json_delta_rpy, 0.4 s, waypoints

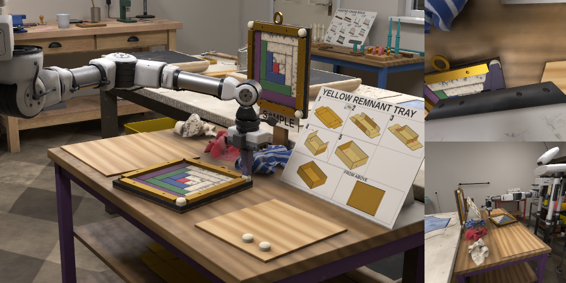R 837 89 49, 0 0 -100, 52 -85 0, 0. Base. Camera 297 -1573 642, 25 93 -28, 97 -25 0

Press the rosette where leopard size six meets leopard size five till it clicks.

{"arm": {"position": {"x": -0.3, "y": -3.1, "z": 12.2}, "rotation": {"roll": 0.0, "pitch": -0.1, "yaw": 0.0}}, "base": {"forward": -0.1, "left": 0.1, "turn_left": 0.0}}
